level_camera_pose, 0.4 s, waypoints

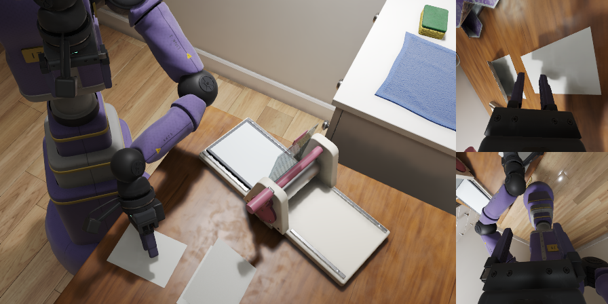R -190 548 505, 0 100 0, -96 0 -29, 68. L -97 880 385, 22 81 -54, -44 57 69, 24. Camera 932, 5 82 58, 100 -6 0
R452637376500600500404500471068 L476720346522581446456557569024

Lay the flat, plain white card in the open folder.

L476727346
